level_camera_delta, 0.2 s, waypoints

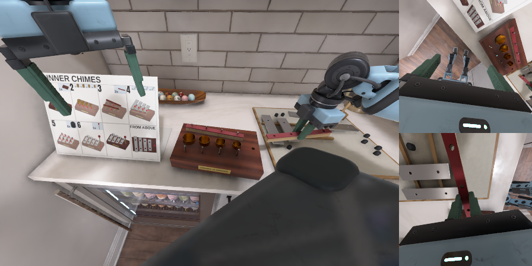R 344 325 323, 1 100 0, 12 0 -99, 17. L -166 121 211, 0 100 0, 86 0 51, 110. Base. Camera 439, 0 71 71, 100 0 0

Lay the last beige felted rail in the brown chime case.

R387490490500506501492 L500500500 B500500500
